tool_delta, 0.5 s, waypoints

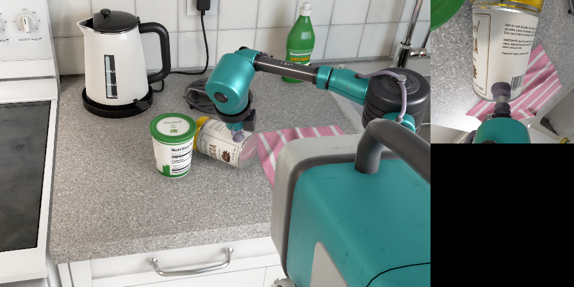R 76 603 828, 17 91 37, 18 -40 90, 0. Camera 685, 3 60 80, 100 -5 0

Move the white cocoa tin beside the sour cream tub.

R498496506500499500500
